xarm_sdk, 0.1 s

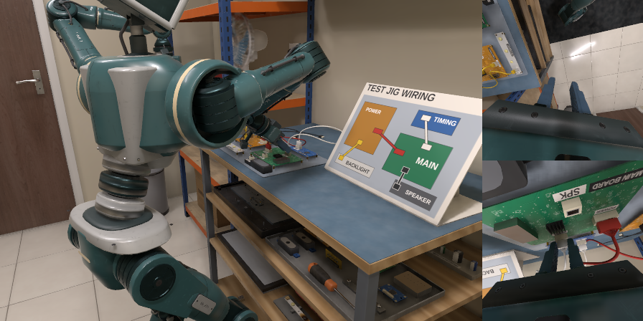R 527 -40 44, 68 -22 -70, 35 94 4, 20. L 315 326 242, -1 0 -100, -71 70 1, 30. Base. Camera -425 -765 424, 67 66 -33, 69 -72 -4
right.set_servo_cartesian([526.9, -39.8, 43.8, 176.7, 45.8, 157.4])
right.set_gripper_position(153)
left.set_servo_cartesian([314.5, 326.0, 242.1, 179.7, -0.2, -134.8])
left.set_gripper_position(231)
base.move(0.0, 0.0, 0.0)

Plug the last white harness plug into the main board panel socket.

right.set_servo_cartesian([525.8, -41.0, 37.2, 174.5, 44.4, 155.7])
right.set_gripper_position(0)
left.set_servo_cartesian([315.3, 326.0, 241.9, 179.6, -0.2, -134.8])
